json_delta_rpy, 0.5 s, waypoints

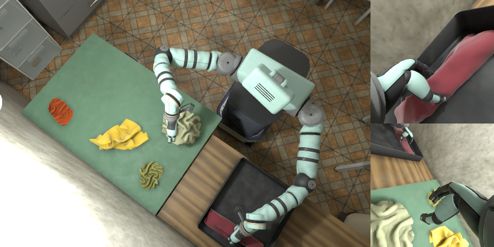R 597 -237 163, 0 0 -100, 91 42 0, 40, tips 13 13 104, 18 66 105, 4 66 105. L 806 241 1, 2 0 -100, -100 0 -2, 41, tips 13 -4 104, 18 -56 106, 4 -58 106. Base. Camera 748 -56 1245, -20 -15 -97, -57 82 -1

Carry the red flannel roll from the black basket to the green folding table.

{"right": {"position": {"x": 0.1, "y": 0.2, "z": -0.1}, "rotation": {"roll": -0.1, "pitch": 0.0, "yaw": 0.0}, "thumb": {"thumb_x": 0.1, "thumb_y": -0.1, "thumb_z": 0.0}, "index": {"index_x": 0.0, "index_y": 0.3, "index_z": 0.0}}, "left": {"position": {"x": 0.0, "y": -0.1, "z": -0.1}, "grip": 0.32, "thumb": {"thumb_x": 1.0, "thumb_y": -18.0, "thumb_z": -1.0}, "index": {"index_x": -0.4, "index_y": 9.9, "index_z": -2.6}, "middle": {"middle_x": 0.1, "middle_y": 7.8, "middle_z": -2.7}}, "base": {"forward": 0.0, "left": 0.2, "turn_left": 0.0}}
